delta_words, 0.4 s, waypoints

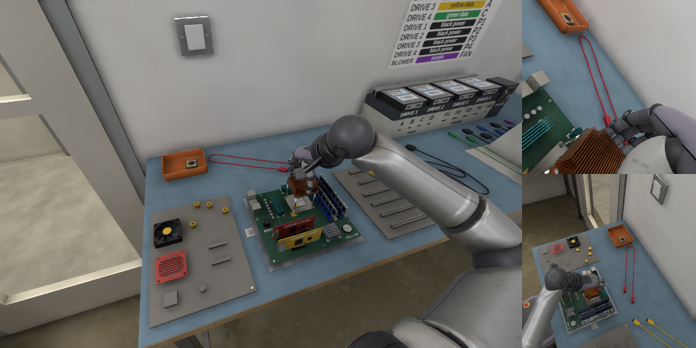R 94 380 401, 0 100 0, -37 0 93, 54, tips 13 5 105, 18 72 105, 4 72 105, -10 71 102. Base. Head -30 42. Camera 477, 0 67 74, 100 0 0

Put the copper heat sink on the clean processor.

R left 2 down 10 away 2 tipaway 0 close 15t501530496i500484498m499492498r500496501 B501501500 E499500
